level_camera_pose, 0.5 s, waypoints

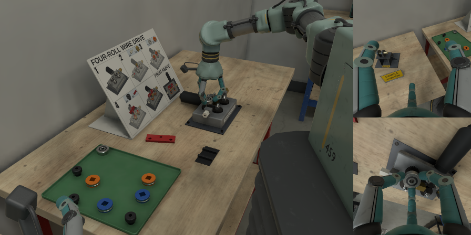R 115 536 1031, 0 100 0, 52 0 85, 34, tips 0 -26 146, 22 12 146, -21 12 146. L -175 319 209, -67 47 58, 46 -35 82, 142, tips 0 82 147, 71 -41 147, -71 -41 147. Base. Camera 624, 0 51 86, 100 0 0
R529634508500600500552500585034t500500500i500500500m500500500 L456580302433547558546465582142t500500500i500500500m500500500 B500500500

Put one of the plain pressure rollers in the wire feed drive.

R529638508500600500552500585019t500515494i483489491m516490492
